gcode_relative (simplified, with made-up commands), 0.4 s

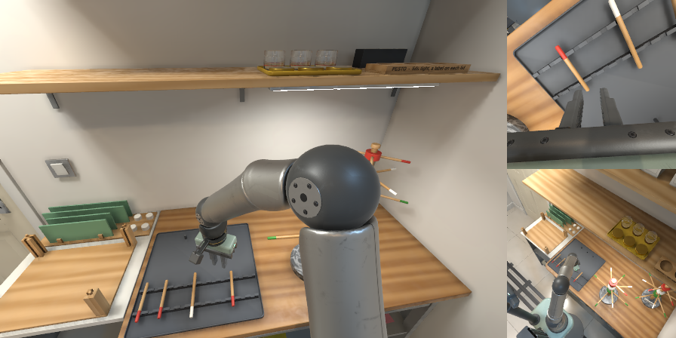R 448 180 139, 6 -1 -100, 44 90 1, 23. Base. Head -9 30. Camera 22 136 724, 85 -13 -51, -15 -99 0

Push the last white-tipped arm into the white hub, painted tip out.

G91 G1 X-24.3 Y70.9 Z-57.5 A-0.9 B-1.2 C23.0 S22.6
